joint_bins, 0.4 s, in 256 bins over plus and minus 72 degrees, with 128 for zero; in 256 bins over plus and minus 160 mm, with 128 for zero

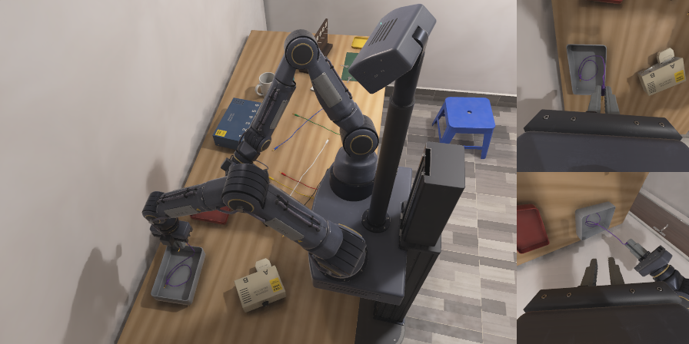R joints -14 34 2 121 -51 -22 55, 483 34 265, 50 68 -54, -34 72 60, 20. L joints -19 43 -28 79 -2 60 89, 553 226 241, 1 0 -100, -100 -1 -1, 7. Torso joints 569. Base. Camera 31 677 1372, 25 -54 -80, -96 -26 -12

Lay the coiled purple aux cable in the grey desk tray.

72 131 80 141 196 124 53 47 146 128 144 123 117 129 63 0 128 128 128 128
